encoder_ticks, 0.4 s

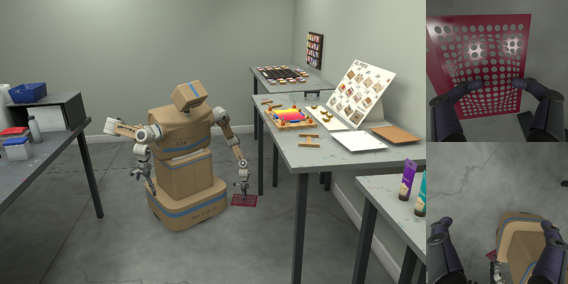R joints 170 51 -142 106 -84 33 -57, 397 -430 537, -14 0 -99, -98 -12 14, 126, tips 0 -87 138, 0 87 138. L joints 9 28 -16 65 -25 -42 -6, 199 416 6, -6 8 -99, -68 72 10, 46, tips 0 32 130, 0 -31 130. Torso joints 8. Base. Camera 1831 -901 1412, -77 50 -40, 56 83 -6
3985,2633,429,3256,1097,2427,1396,126,0,-87,138,0,87,138,2145,2372,1867,2789,1761,1567,1982,46,0,32,130,0,-31,130,8,0,0,2048

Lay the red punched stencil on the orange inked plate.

3985,2633,429,3256,1097,2427,1396,126,0,-88,138,0,87,138,2156,2366,1859,2766,1771,1578,1973,46,0,32,130,0,-31,131,8,0,0,2048
